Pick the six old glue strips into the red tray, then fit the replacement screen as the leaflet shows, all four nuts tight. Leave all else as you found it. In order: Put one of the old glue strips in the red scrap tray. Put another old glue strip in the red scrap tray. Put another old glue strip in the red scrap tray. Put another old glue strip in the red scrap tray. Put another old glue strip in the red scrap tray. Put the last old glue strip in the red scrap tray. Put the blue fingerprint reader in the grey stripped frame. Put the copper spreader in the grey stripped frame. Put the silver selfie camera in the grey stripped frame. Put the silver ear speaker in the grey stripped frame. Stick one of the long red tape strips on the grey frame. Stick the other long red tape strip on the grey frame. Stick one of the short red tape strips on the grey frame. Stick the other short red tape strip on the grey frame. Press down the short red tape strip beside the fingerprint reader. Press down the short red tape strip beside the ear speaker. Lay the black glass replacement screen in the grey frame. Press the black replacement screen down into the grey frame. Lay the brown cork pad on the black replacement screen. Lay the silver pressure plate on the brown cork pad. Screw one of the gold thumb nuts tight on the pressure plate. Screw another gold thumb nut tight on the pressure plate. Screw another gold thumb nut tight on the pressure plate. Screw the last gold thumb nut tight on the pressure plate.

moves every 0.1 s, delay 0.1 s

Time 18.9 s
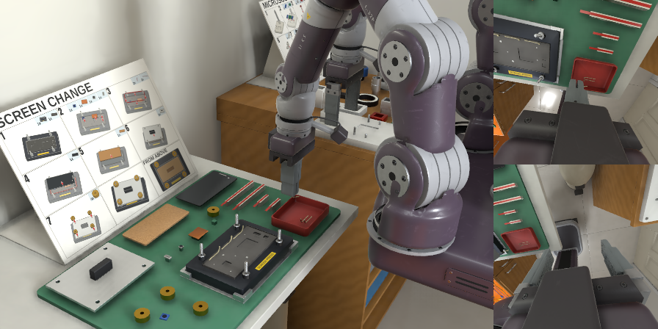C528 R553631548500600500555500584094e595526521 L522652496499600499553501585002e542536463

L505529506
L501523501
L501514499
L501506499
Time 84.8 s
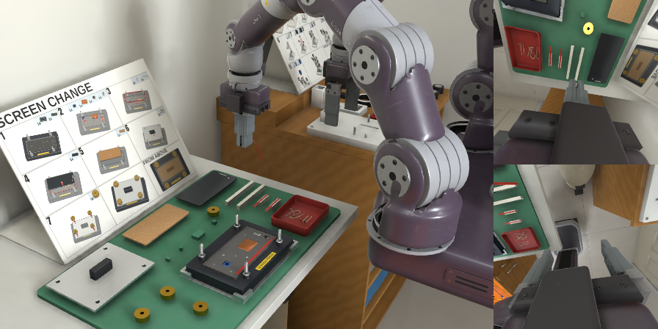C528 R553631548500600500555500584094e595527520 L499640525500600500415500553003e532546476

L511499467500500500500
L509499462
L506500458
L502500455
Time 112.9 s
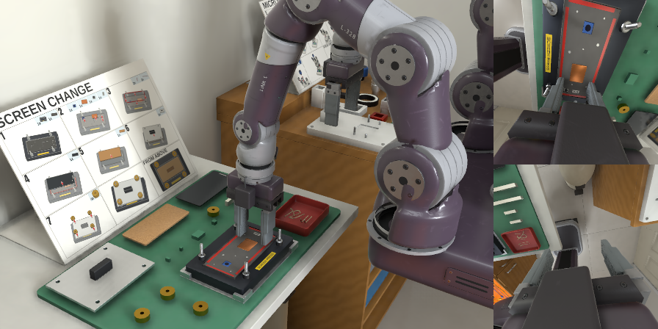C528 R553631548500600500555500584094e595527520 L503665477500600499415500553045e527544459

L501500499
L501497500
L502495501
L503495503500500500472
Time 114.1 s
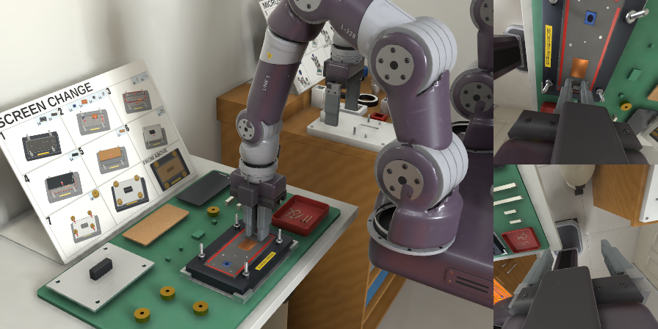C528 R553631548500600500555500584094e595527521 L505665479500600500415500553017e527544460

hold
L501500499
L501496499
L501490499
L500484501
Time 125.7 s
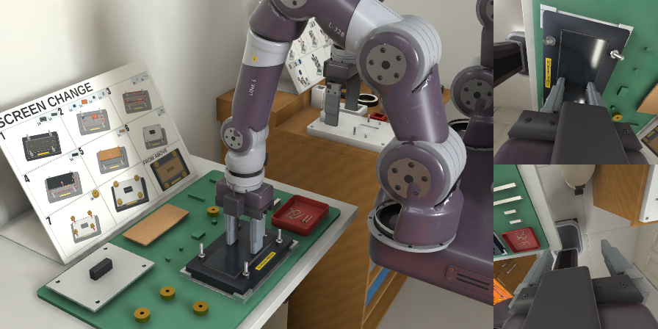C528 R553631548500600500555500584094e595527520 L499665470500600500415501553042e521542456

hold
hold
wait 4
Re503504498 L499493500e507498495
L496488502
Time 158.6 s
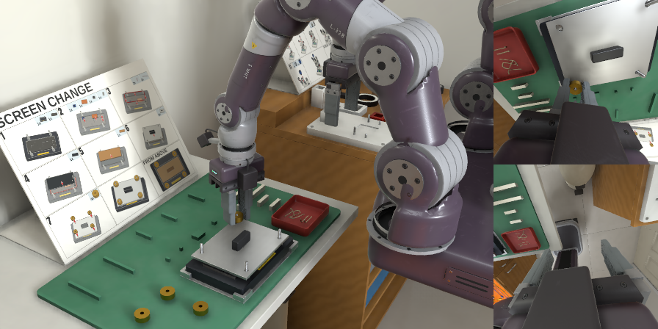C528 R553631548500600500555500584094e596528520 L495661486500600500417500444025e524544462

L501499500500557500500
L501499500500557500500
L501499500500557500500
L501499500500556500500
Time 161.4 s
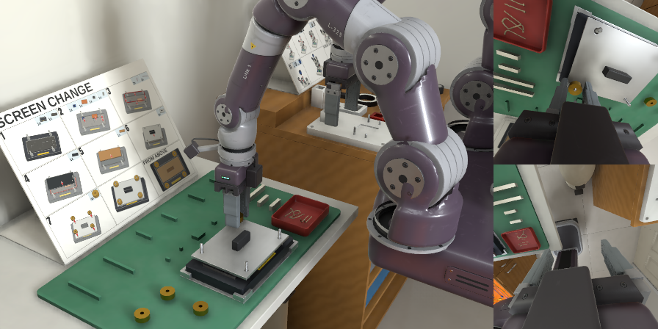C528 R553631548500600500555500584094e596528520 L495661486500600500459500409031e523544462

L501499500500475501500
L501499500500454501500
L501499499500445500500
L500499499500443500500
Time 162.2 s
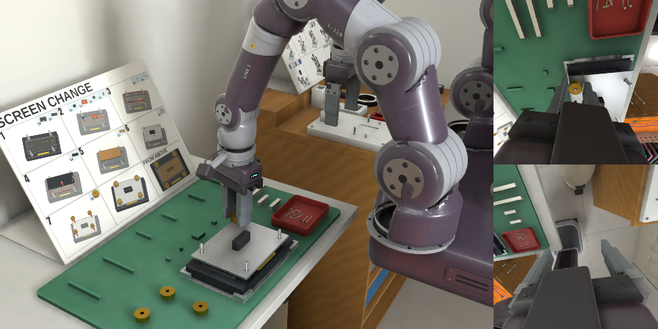C528 R553631548500600500555500584094e596528520 L495661486500600500574500432031e523544462

L501499499500443501500
L501499499500443501500
L501499499500443500500
L500499500501443500500
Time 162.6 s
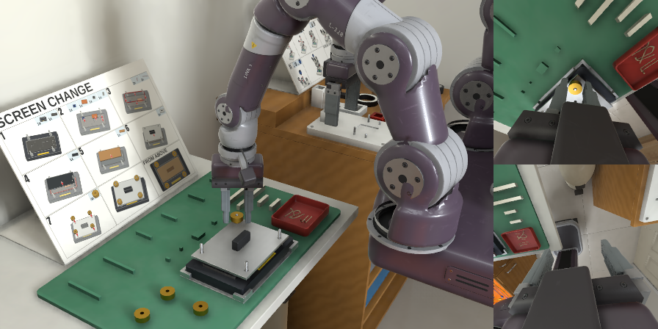C528 R553631548500600500555500584094e596528520 L495661486500600500599501514031e524544462

L500500500501443500500
L501500499500443500500
L501499499500444500500
L501499499500444500500
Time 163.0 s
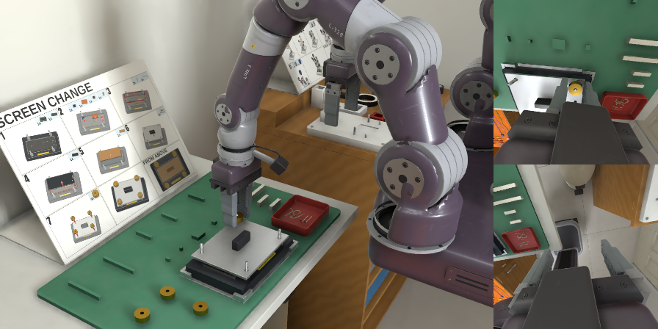C528 R553631548500600500555500584094e596528520 L495661486500600500552500585031e524544462

L501499499500443500500
L501499500501442500500
L501499500501443501500
L501499499500443500500
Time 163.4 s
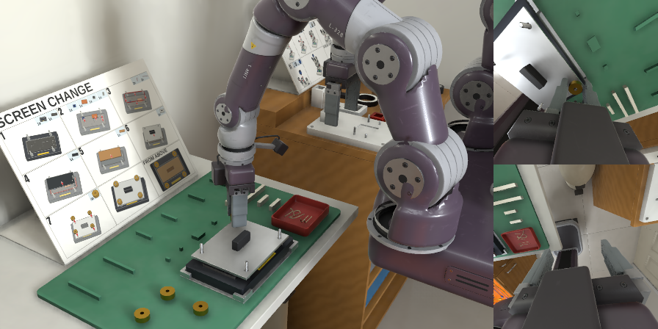C528 R553631548500600500555500584094e596528520 L495661486500600500468500595031e524544462

L501499499500443500500
L500499500500443500500
L500499500500443501500
L501499499500444501500
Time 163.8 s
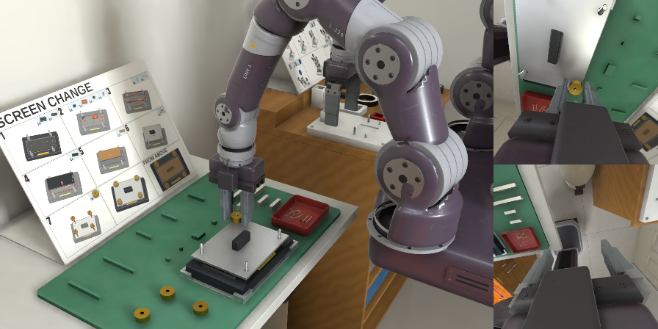C528 R553631548500600500555500584094e596528520 L495661486501600499406501535031e524544462

L501499499501443501500
L501499500501447500489
L501499500500468500500
L500499500500489500500
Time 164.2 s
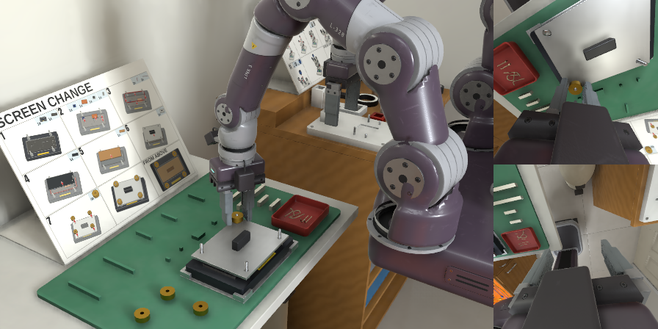C528 R553631548500600500555500584094e596528520 L495661486500600500412500453029e524544462

L500499500500499500493
hold
hold
L500500499500524500504
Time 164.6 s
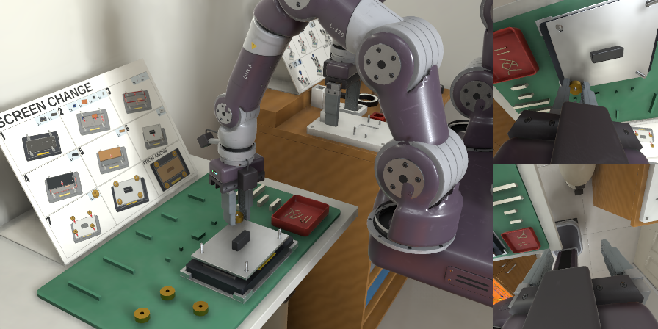C528 R553631548500600500555500584094e596528520 L495661486500600500417500444024e524544462

L500500499500549500500
L500500499500557500500
L500500500500557500500
L500500500500557500500
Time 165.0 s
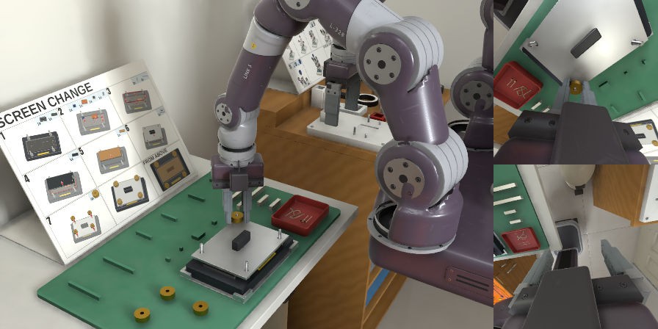C528 R553631548500600500555500584094e596528520 L495661486500600500400500500024e524544462

L501500499500557500500
L501500499500557500500
L501500499500557500500
L501500499500557500500
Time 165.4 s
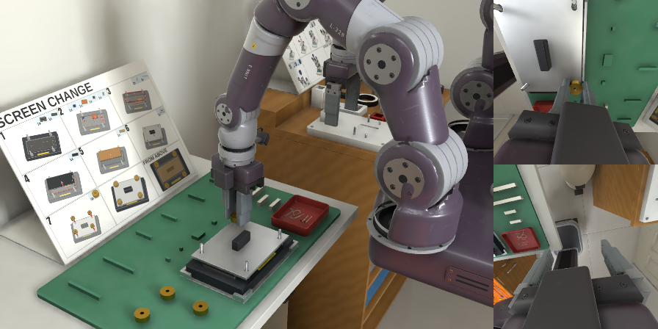C528 R553631548500600500555500584094e596528520 L495661486500600500436500577024e524544462

L501500499500558500500
L501500499500558500500
L501500499499557500500
L501500499499557500500
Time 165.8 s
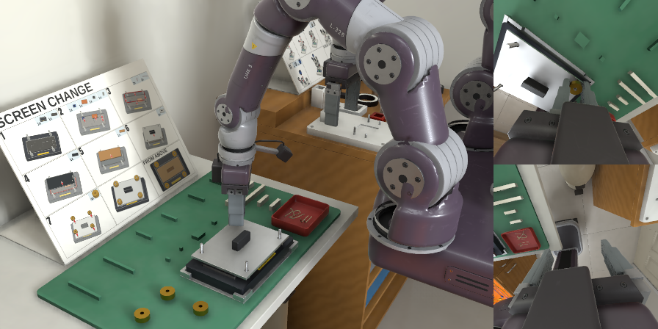C528 R553631548500600500555500584094e596528520 L495661486500600500519500598024e524544462

L501500499500557500500
L501500499500557500500
L501500499499557500500
L500500499499557500500
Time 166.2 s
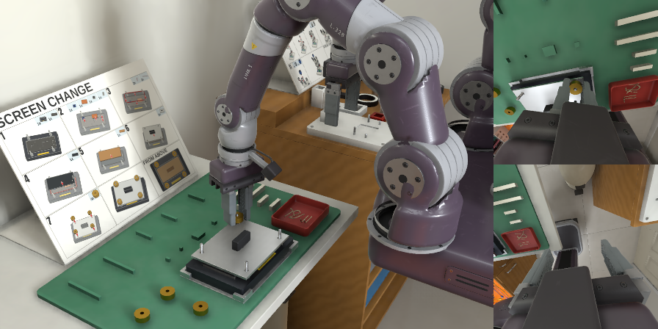C528 R553631548500600500555500584094e596528520 L495661486500600500588500548024e524544462

L500500499500557500500
L500500499500557500500
L500500499500557500500
L500500499500557500500
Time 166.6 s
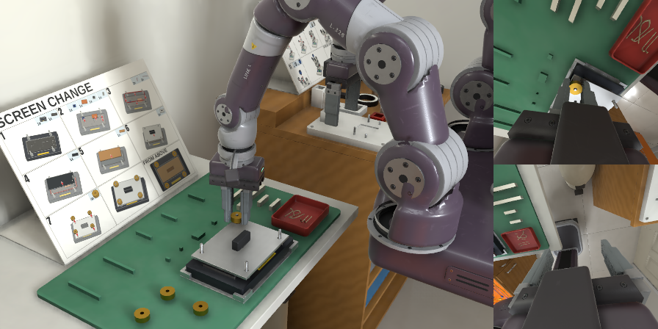C528 R553631548500600500555500584094e596528520 L495661486500600500593500463024e524544462

L500500499500556500500
L500500499500557500500
L500500499500557500500
L500500499500557500500
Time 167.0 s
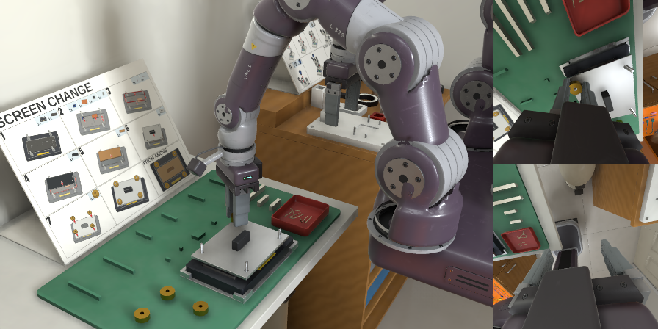C528 R553631548500600500555500584094e596528520 L495661486500600500531500405024e524544462

L500500499500553500510
L500500499500533501507
hold
L501499500500501500500
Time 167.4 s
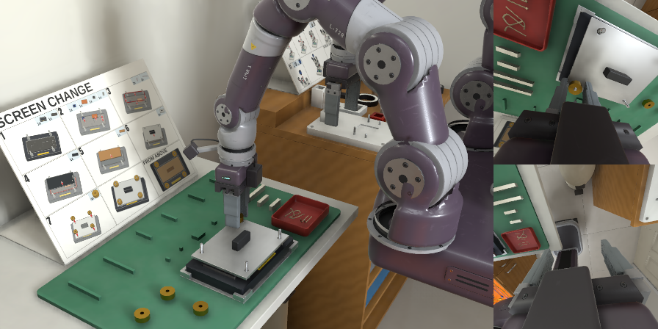C528 R553631548500600500555500584094e596528520 L495661486500600500460500408031e524544462

L501499500500496500500
L501499499500476500500
L501499499500454500500
L501499499500444500500
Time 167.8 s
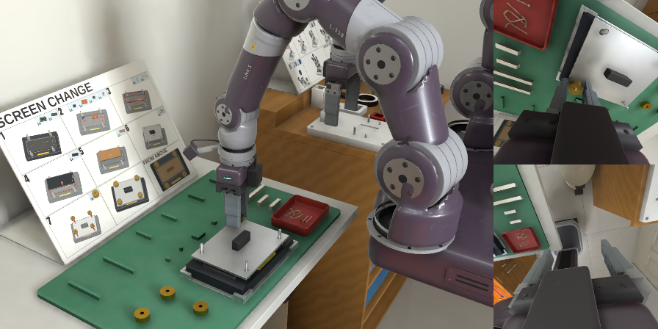C528 R553631548500600500555500584094e596528520 L495661486500600500474500403031e524544462

L501499500500443500500
L501499500500443501500
L501499499500442501500
L501499499500443500500
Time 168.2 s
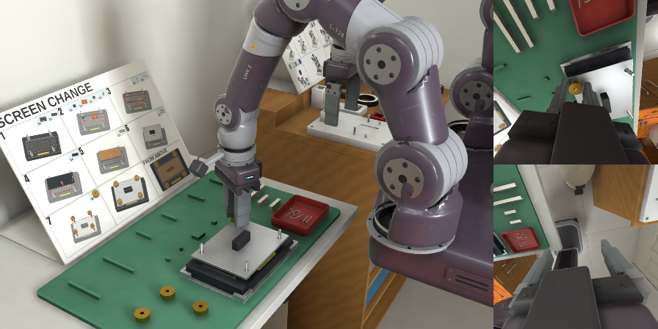C528 R553631548500600500555500584094e596528520 L495661486500600500557500418031e524544462

L500500499500443500500
L500500499500443500500
L501499500500443500500
L501499500500443500500
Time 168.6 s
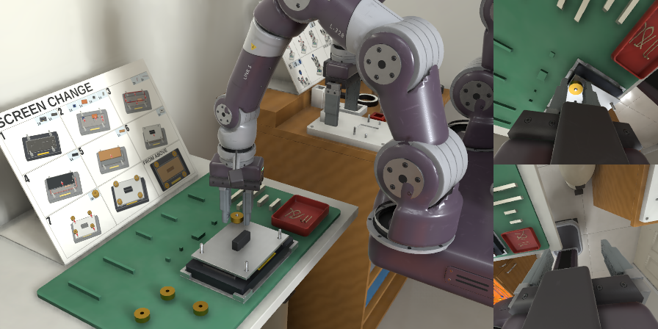C528 R553631548500600500555500584094e596528520 L495661486500600499600500492031e524544462

L501499499500444501500
L501499499500443501500
L501499500501443500500
L500500500501443500500
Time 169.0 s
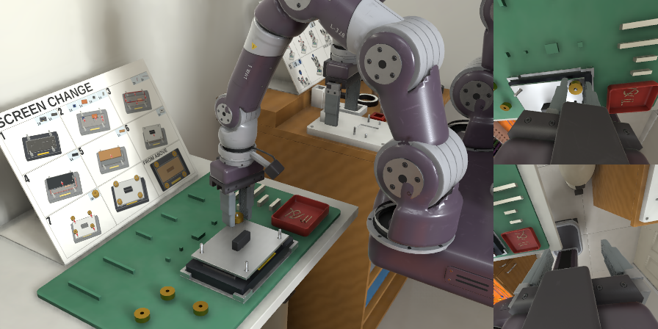C528 R553631548500600500555500584094e596528520 L495661486500600499570501572031e524544462

L500500499500443500500
L501499499500443500500
Re500501500 L501499499501443500500e498497502
L501499499501444501500
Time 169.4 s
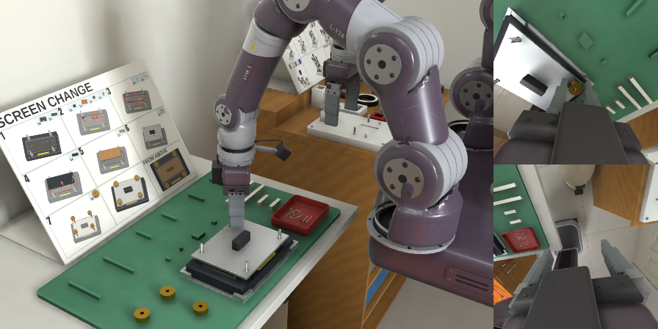C528 R553631548500600500555500584094e596528520 L495661486500600499489501599031e524545462

L501499500500443500500
L501499500500443500500
L501499499500443500500
L501499499500443500500
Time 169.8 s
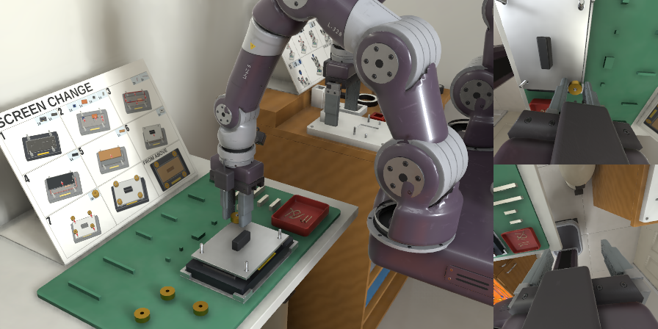C528 R553631548500600500555500584094e596528520 L495661486500600500416500555031e523544462

L501499499500443501500
L501500500500443501500
L501500500500447500489
L500499499500467500500
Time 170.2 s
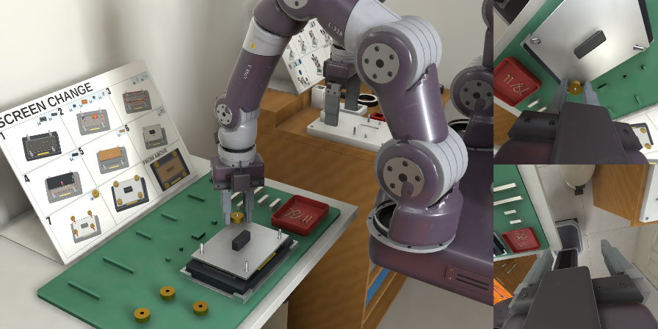C528 R553631548500600500555500584094e597528520 L495661486500600500404500471031e523544462

hold
hold
hold
L500499499500500500493
L500499499500500500504
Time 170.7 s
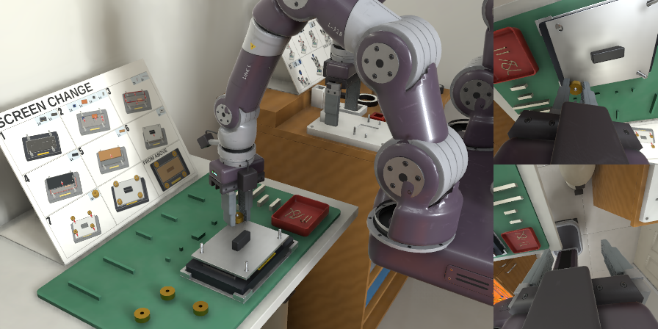C528 R553631548500600500555500584094e597528520 L495661486500600500417500444024e523544462

hold
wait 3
L500499499500525500500
L500499499500550500500
L500499499500557500500
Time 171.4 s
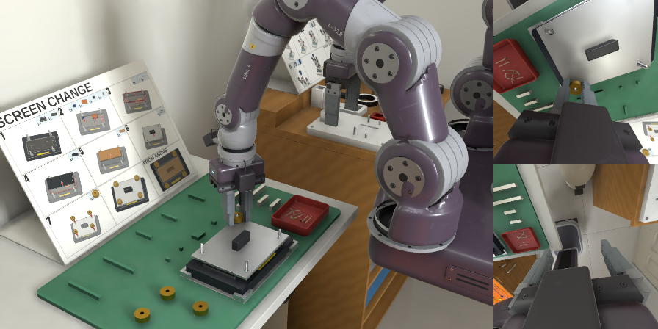C528 R553631548500600500555500584094e596528520 L495662486500600499406500467024e523544462

L500499499500558500500
L500499499500558500500
L500499499500558500500
L500499499500558500500
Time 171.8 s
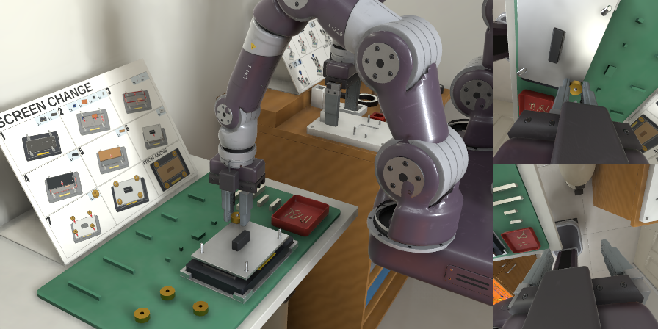C528 R553631548500600500554500584094e596528520 L495662486500600500414500551024e523544462

L500499499500558500500
L500499499500558500500
L500499499500558500500
L500499499500558500500
